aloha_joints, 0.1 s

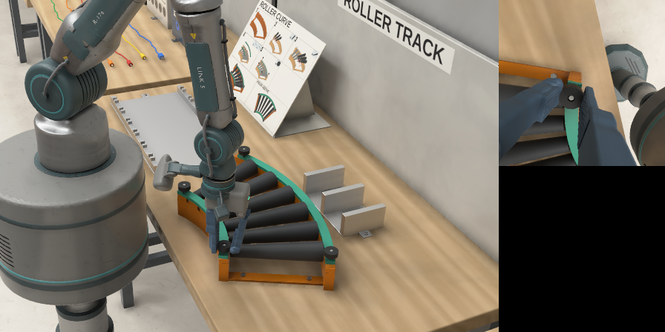R joints 66 32 138 -2 10 -105, 173 -321 934, -1 0 -100, -65 76 1, 27. Torso joints 295. Base. Camera -534 -1235 1838, 56 65 -52, 77 -64 3
[1.149, 0.555, 2.413, -0.028, 0.177, -1.827, 0.29, 0.295, 0.000, 0.000, 0.000]

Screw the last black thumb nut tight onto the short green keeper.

[1.133, 0.556, 2.411, -0.008, 0.182, -1.298, 0.01, 0.295, 0.000, 0.000, 0.000]
